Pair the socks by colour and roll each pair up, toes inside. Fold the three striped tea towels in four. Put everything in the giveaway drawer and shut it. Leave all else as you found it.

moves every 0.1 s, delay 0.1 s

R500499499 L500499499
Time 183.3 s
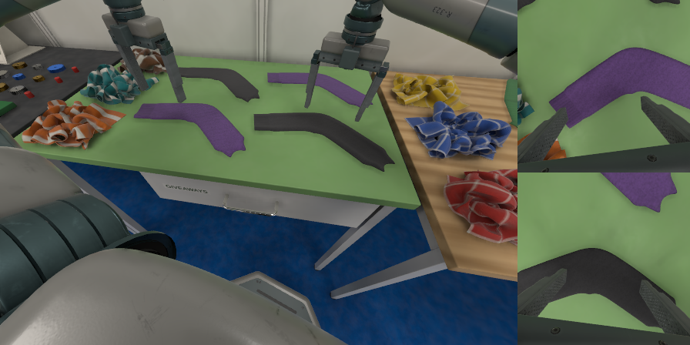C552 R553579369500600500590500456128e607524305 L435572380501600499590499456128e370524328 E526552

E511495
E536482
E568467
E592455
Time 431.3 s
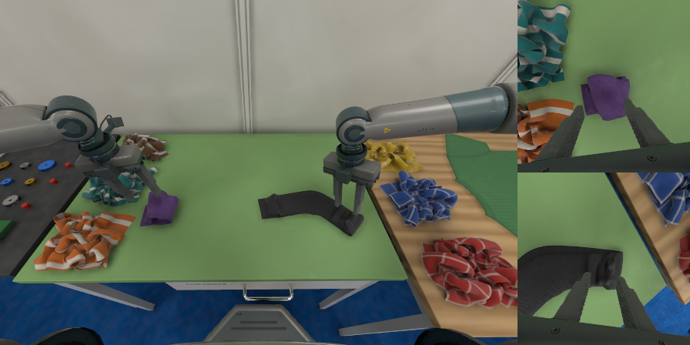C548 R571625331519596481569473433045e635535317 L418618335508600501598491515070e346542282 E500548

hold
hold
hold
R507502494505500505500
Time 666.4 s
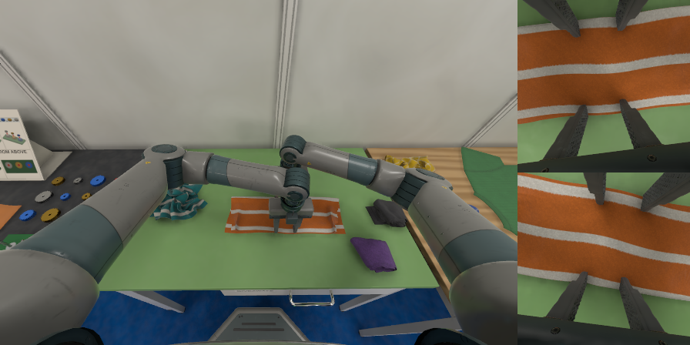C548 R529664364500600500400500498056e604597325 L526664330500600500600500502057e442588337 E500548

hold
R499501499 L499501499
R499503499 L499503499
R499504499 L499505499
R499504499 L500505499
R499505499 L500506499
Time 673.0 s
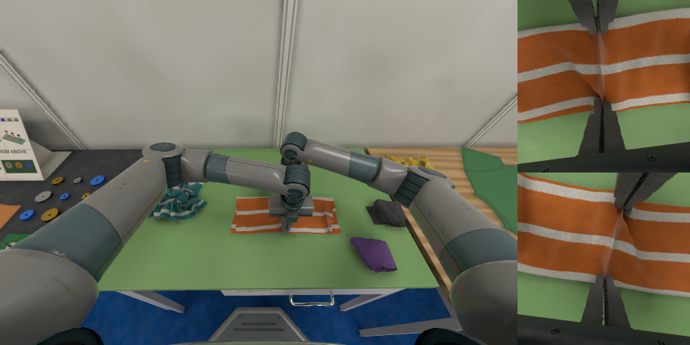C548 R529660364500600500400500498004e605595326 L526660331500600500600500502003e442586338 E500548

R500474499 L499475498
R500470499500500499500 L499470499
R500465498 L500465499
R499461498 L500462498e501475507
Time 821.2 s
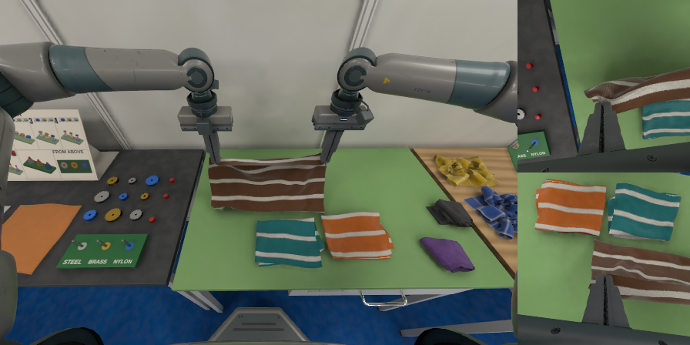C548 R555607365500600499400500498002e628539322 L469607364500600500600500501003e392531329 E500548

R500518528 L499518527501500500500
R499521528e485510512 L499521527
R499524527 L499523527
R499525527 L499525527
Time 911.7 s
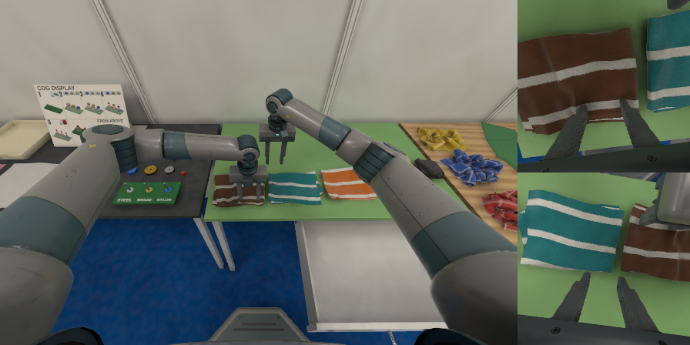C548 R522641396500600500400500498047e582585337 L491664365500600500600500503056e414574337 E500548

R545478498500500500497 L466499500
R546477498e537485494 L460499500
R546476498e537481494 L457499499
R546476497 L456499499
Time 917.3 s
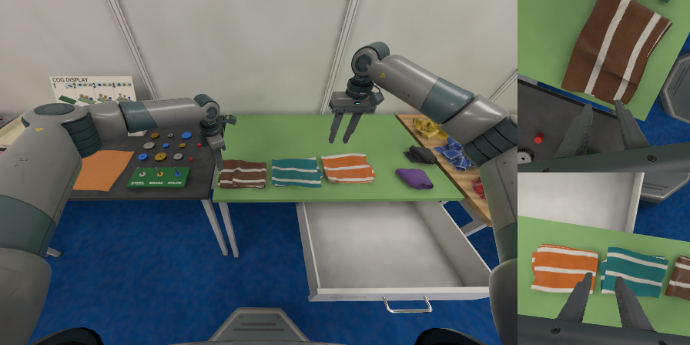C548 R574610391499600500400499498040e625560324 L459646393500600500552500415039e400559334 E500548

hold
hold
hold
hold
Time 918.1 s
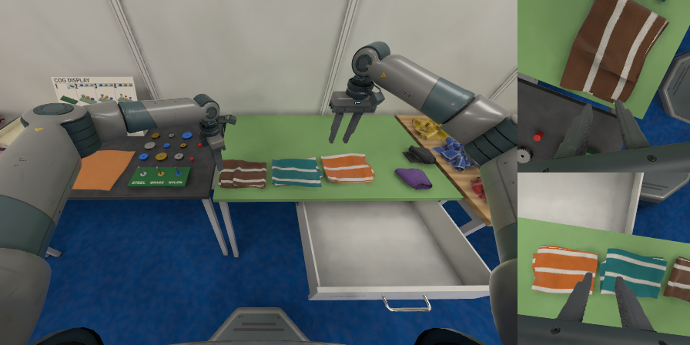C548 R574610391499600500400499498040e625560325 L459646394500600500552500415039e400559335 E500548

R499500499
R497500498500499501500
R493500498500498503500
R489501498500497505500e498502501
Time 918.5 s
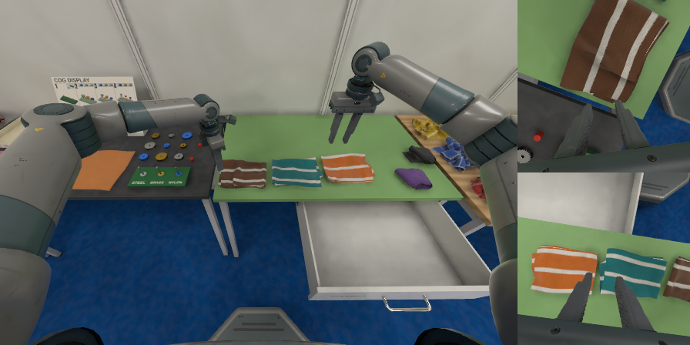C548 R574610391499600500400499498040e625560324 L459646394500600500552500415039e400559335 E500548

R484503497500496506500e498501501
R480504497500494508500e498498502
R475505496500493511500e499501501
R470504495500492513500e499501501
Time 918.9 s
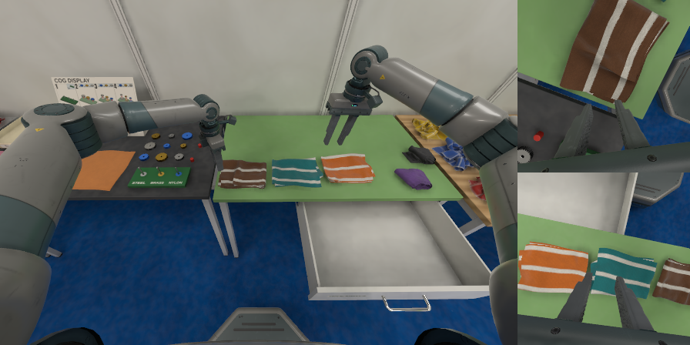C548 R568612390490600499401490492040e626560324 L459647394500600500552500415039e401559335 E500548

R465503494500491515500e499501501
R461502493500491517500e499500501
R458500493500491519500e499503500
R454499493500491522500e500504499
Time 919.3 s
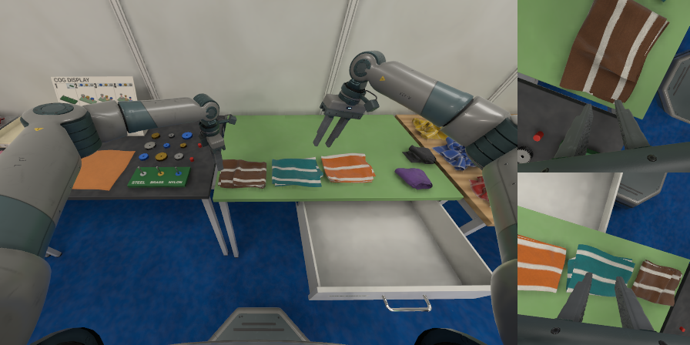C548 R556613389473596497405473482040e626560324 L459646394500600500552500415039e400559335 E500548

R451496493501492524500e500502500
R449493494502493525500e501502499
R449488495503494526500e501503499
R449483497503496528500e501503499
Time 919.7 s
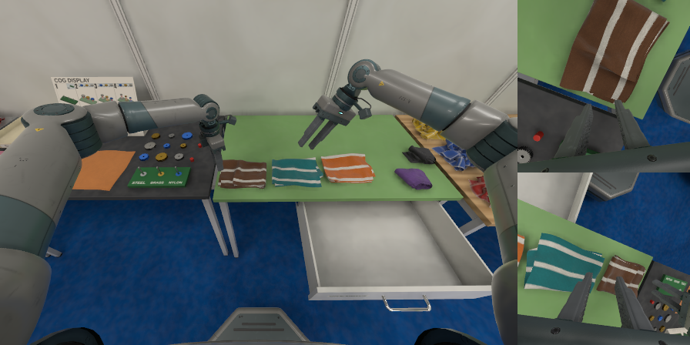C548 R540612387449586495417450474040e627560323 L459647394500600500552500415039e401559335 E500548

R450479500503498529500e502502498
R452476504504501530500e502504498
R456472509505504530500e502505498
R461471515505508530500e502505498
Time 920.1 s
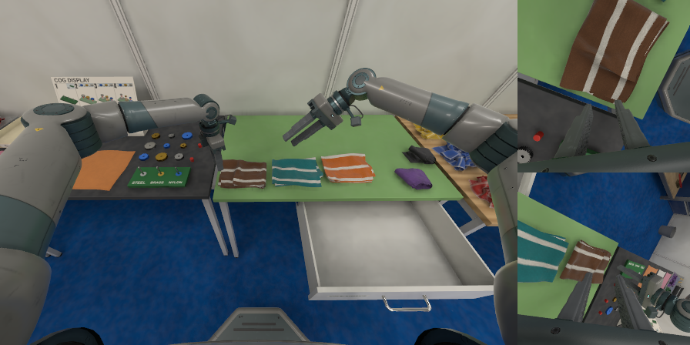C548 R525605388425566497437428471040e628561322 L459646394500600500552500415039e401559335 E500548

R468470522505512529500e503505497
R476470530504516527500e503504497
R486472536503519525500e503504497
R496475539501522523500e505504495
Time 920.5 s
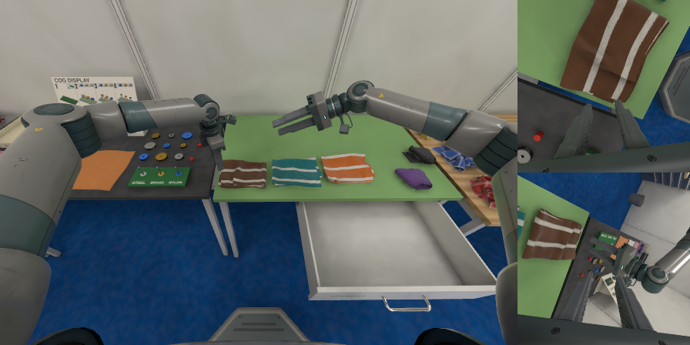C548 R516596396409540512458413475040e630561321 L459646394500600500552500415039e400559335 E500548

R505477539497524521500e506504494
R513478535492525520500e508503493
R519478530487525520500e511501490
R523478523482523521500e513500488
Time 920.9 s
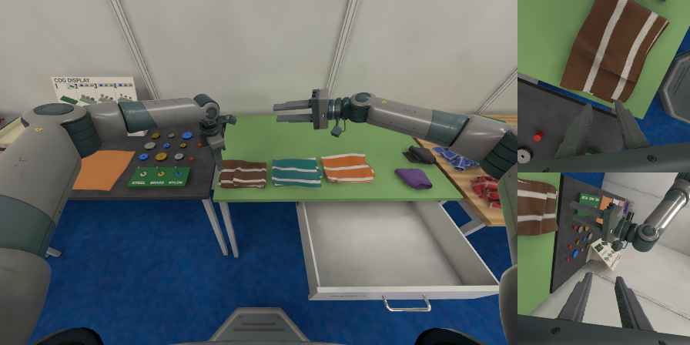C548 R518589407408523532472405488040e632561319 L459646394500600500552500415039e400559335 E500548

R525478518478522522500e514499487
R528481514475520523500e514499487
R530485512473520523500e514497487
R532491510471519522500e515498485
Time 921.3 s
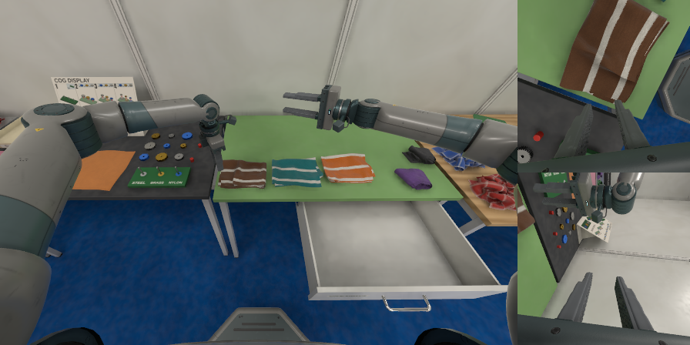C548 R526583413414511549496401516040e636561315 L459646394500600500552500415039e400559335 E500548

R533497508470519521500e514497486
R533503505469518520500
R532510501468517519500
R531515499468516518500
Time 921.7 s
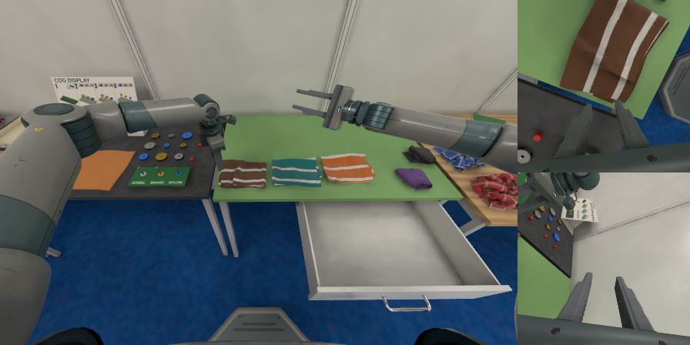C548 R538583416424512564527417548040e643559309 L459646394500600500552500415039e400559335 E500548

R528521496468516515500
R524527496469515511500e507495492
R519533496470515505500e502494498
R514542497470513498500e494494508
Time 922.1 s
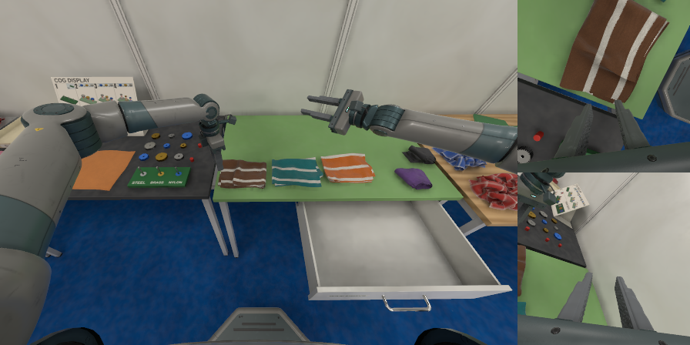C548 R546591416433525570547442566040e646558305 L459646394500600500552500415039e400559335 E500548

R509548498471511490500e489491514
R507549498474507484500e482489522
R506546497476505480500e479488524
R507541494478503478500e476488527
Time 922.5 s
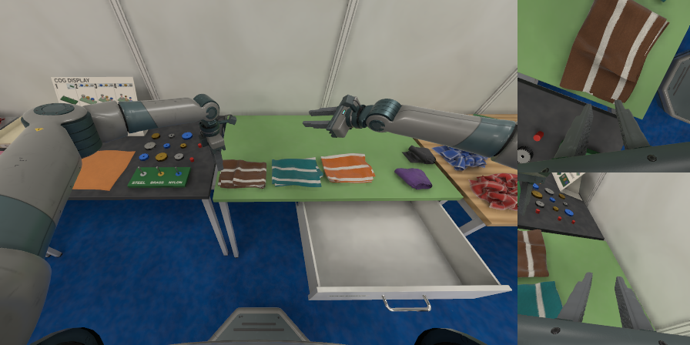C548 R550606416446553565548456576040e642556310 L459647394500600500552500415039e400559335 E500548

R508536491480501478500e476489525
R509531487480500478500e475489525
R509525484481499479500e475488524
R509521480481498480500e475490523
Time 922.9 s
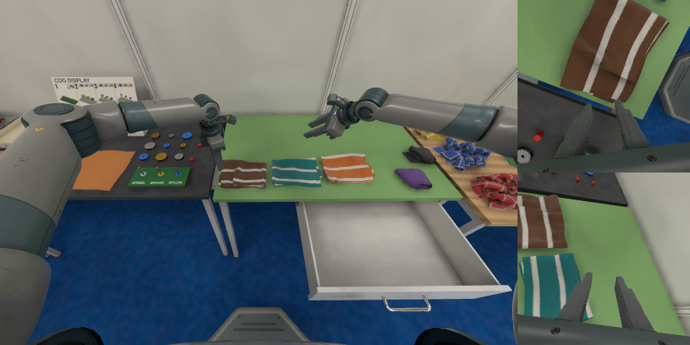C548 R552617413462577551539464585040e635552317 L459647394500600500552500415039e400559335 E500548

R509516478482497482500
R508512477482496483500
R507508476483496484500
R507504475484496485500
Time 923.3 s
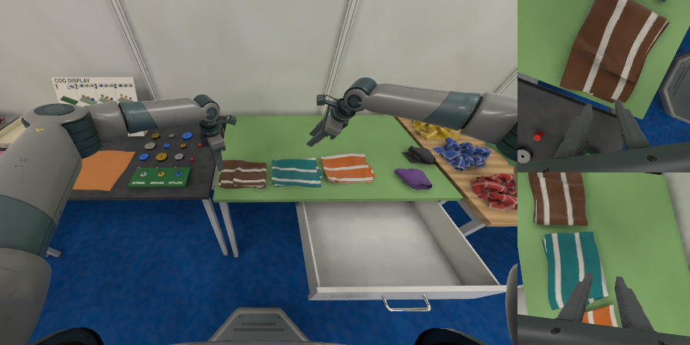C548 R555623407477591533530474592040e629548322 L459647394500600500552500415039e401560335 E500548

R506501475484496487500
R506498476485496488500
R506497477486496490500
R505496479488496491500e483496511
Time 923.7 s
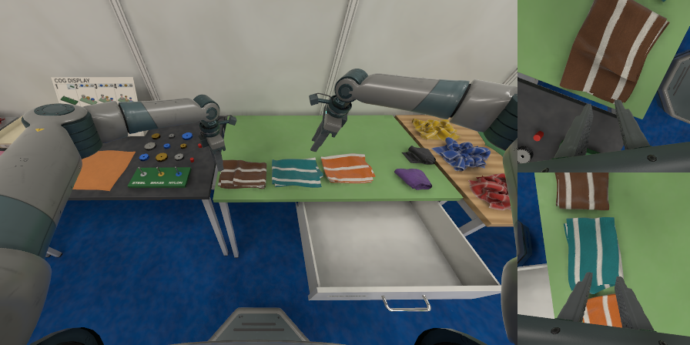C548 R558623399489598517523486596040e623545326 L459647394500600500552500415039e401560335 E500548

R505495481489496492500e485497509
R504494482491496493500e486498509
R503494485492497494500e487497508
R502494487493497495500e489499507
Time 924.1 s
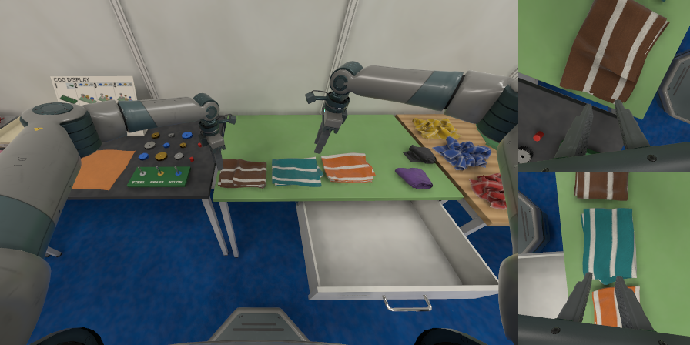C548 R559621394496600505518495598040e620542328 L459646394500600500552500415039e400559335 E500548

R502495489495498496500
R501496492496498497500
hold
hold
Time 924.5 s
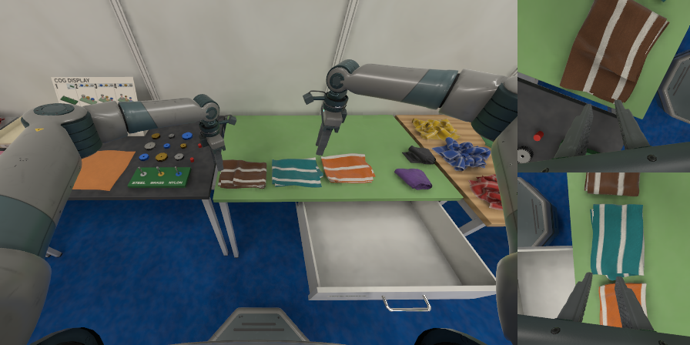C548 R560620391500600500515500599040e618542329 L459647394500600500552500415039e401559335 E500548

hold
hold
R484505501500499500500 L501499500500504500500
R468512505500498500500 L501499502500507500500
R456518507500497500500 L502500504500510500500
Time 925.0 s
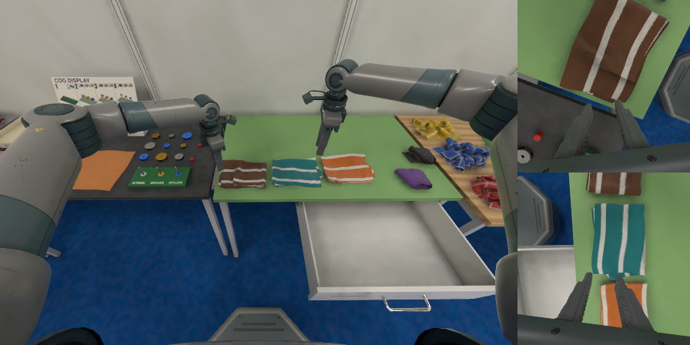C548 R558621391500600500515500599040e615543331 L459647394500600500551500414039e401560335 E500548

R452520508500496500500 L502502505500511500500
R453520508500496500500e459512519 L502502505500512500500
R454520508501496500500 L502502505500512500500
R457521507501496500500 L503502504500512500500
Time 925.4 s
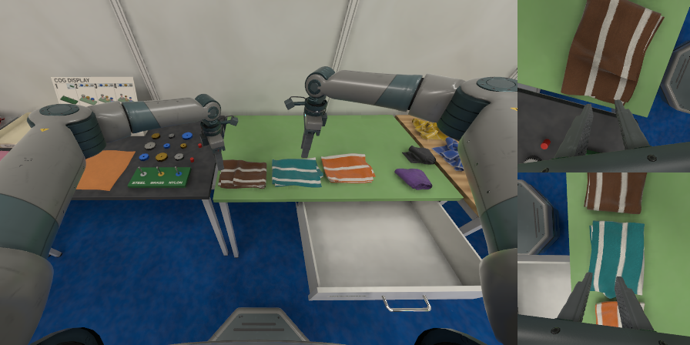C548 R543628394500600499511501599040e603547337 L460647396500600499540500408039e403560335 E500548

R458521507501496500500 L503504504501511500500
R460522507500496500500 L503505504501511500500
R462522507500496500500 L504505504501511500500
R464522507501496500500 L504505504500512500500
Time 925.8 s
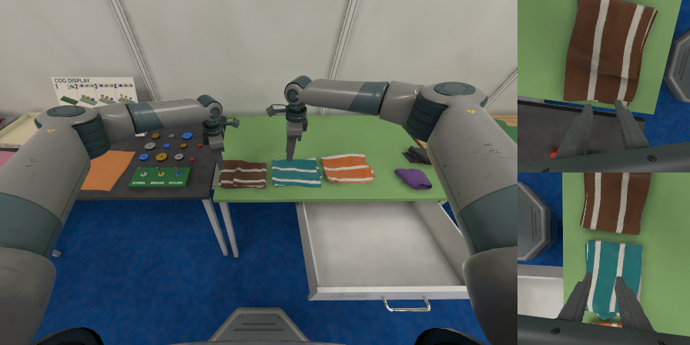C548 R530635397500600499506501600040e591552341 L461649398500600500528500404039e405562336 E500548

R466523506501496500500 L504504504500512500500
R467523506501496501500e462516507 L504505504500510500500
R468524505 L504507503500508500500
R469525506 L505510504500507500500
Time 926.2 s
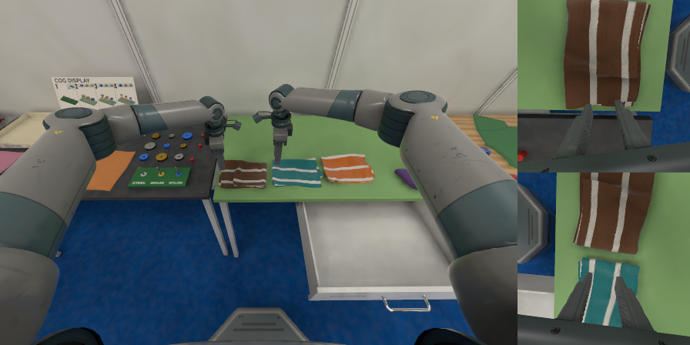C548 R519643399500600499502501600040e579557343 L462651399500600500516500401039e407563337 E500548

R470525506501498500500 L506512504500507500500
R472526505 L506513503500507500500
R475526504 L506514503501506500500
R479524503500499500500 L505514502501506500500
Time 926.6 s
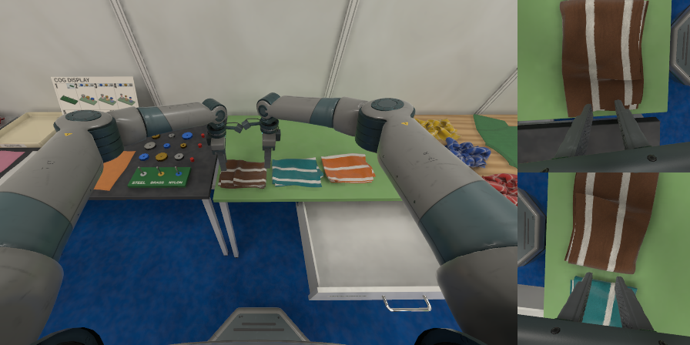C548 R510650401500600500500500600040e571561344 L464654400500600499509499400039e410565337 E500548

R484522502500498500500 L504513502501506500500
R490519501 L502513500
R494518500 L501512499
R497515499 L501511499
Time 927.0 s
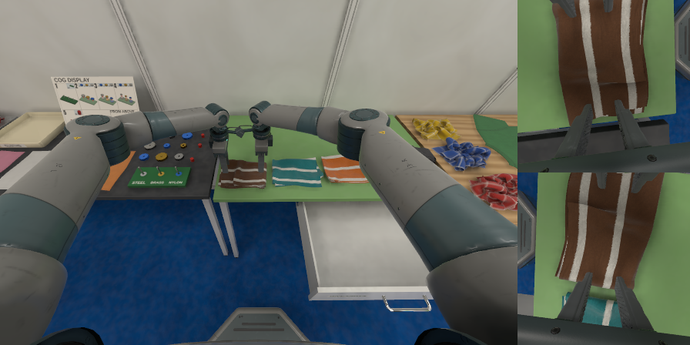C548 R504658402500600499498501600040e561568343 L465659401500600500502500400039e413569338 E500548

R498514498 L501510499e509507502
R498513498 L501510499e509506502
R499511499 L501510499
R500507499
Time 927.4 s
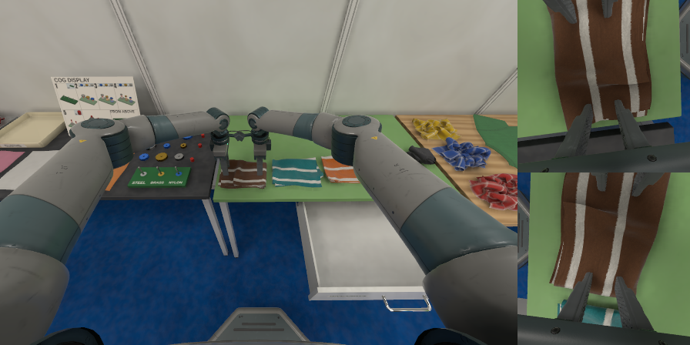C548 R503663402500600499498501600040e559571342 L465663402500600500502500400039e414570338 E500548

hold
L500501498
hold
hold
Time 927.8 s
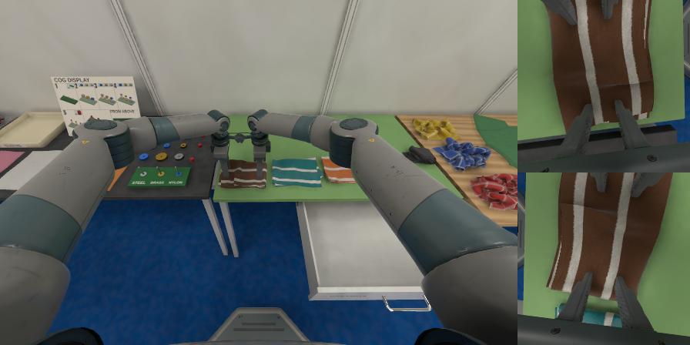C548 R503665402500600499498501600040e559572342 L465665402500600500502500400039e414571338 E500548

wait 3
L501498499
R502499498
hold
hold
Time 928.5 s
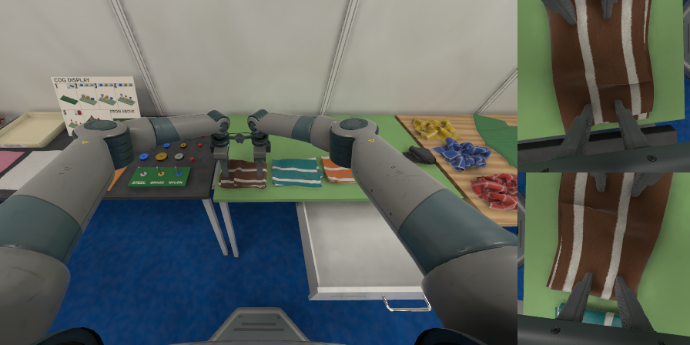C548 R503665402500600499498501600040e559572342 L465665401500600500502500400039e414571338 E500548

R501499499
L501499499
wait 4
R501500498
R501500498501500501500 L500500499500500501500
hold
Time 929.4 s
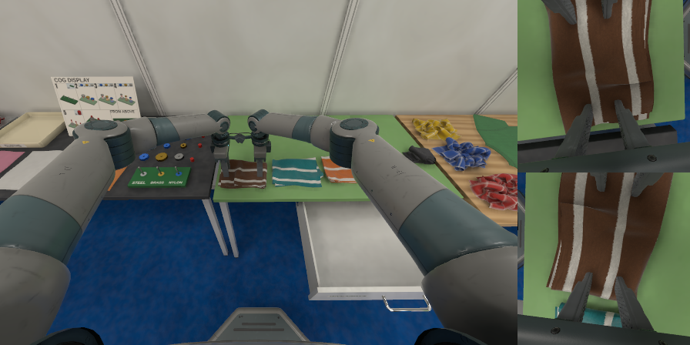C548 R503665402500600499498501600040e559572342 L465665402500600500502500400039e414571338 E500548

L499501498
L497501498
R500499497 L495501497
R500500496 L494501496
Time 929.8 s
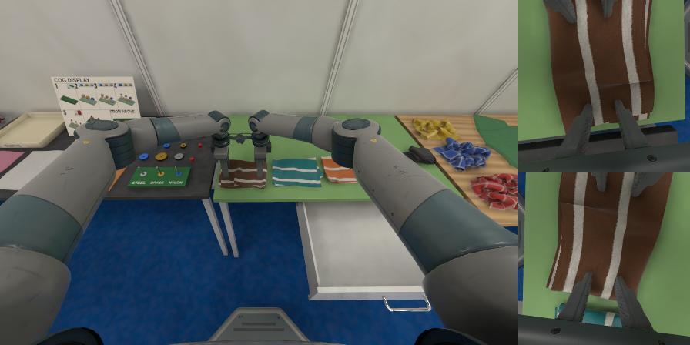C548 R503665402499600500498500600040e560572342 L465665401500600500502500400039e414571338 E500548

R500500494 L495501494
R501499493 L496500493
R501499491 L498500490
R501499488 L499500488
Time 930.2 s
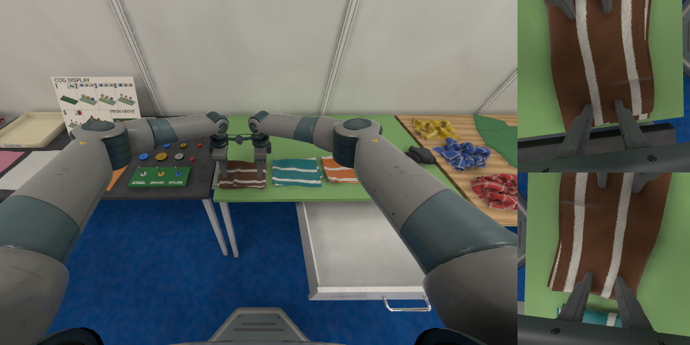C548 R503665401499600500498500600040e562572342 L463666400500600500502500400039e412571337 E500548

R501500485 L500500485
R501500483 L500500483
R501500480 L500500480
R501500478 L500500478
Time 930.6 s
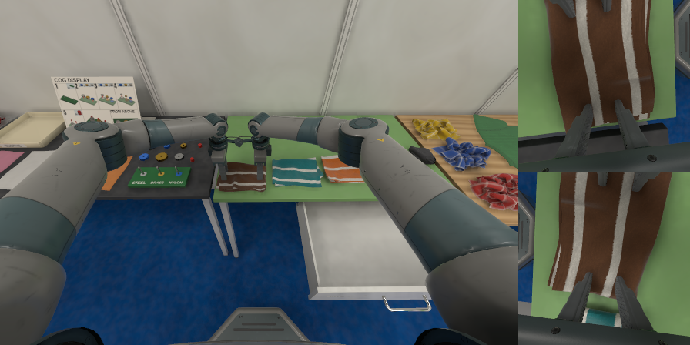C548 R503665397500600500498500600040e566572343 L463666396500600500502500400039e408571336 E500548

R501500480 L500500480
hold
hold
hold
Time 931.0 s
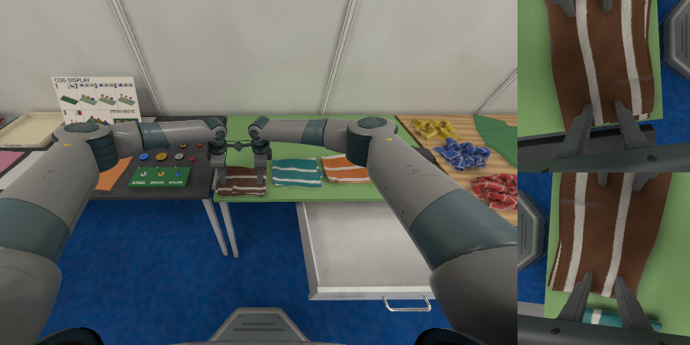C548 R503665391499600501498499600040e569571343 L463666391500600500502500400039e405571335 E500548

hold
L501500498
hold
R501499495 L501500495
R502500490 L502500490
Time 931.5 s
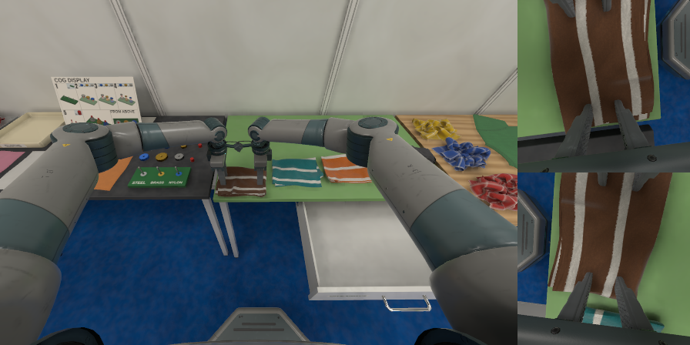C548 R504665391499600500498500600040e570571343 L463666390500600500502500400039e405571335 E500548

R503500485 L502500485
R504500482 L503500481
R504499481 L503500480
R503499480 L503500479
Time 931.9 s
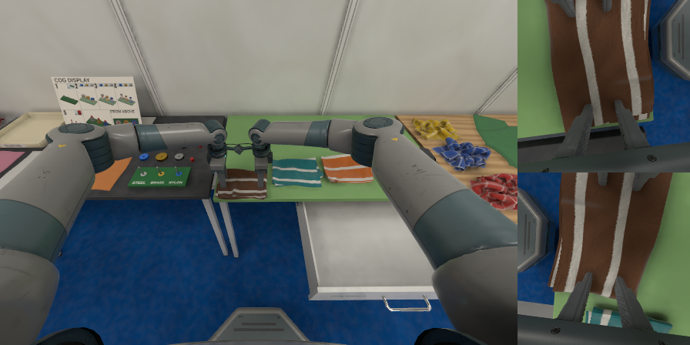C548 R504665386500600500498500600040e573571342 L464666386499600500502500400039e402571334 E500548

R503500480 L503500479
R503500480500500499500 L503500479499500499500
R503500480 L503500480
R503499480 L503500480
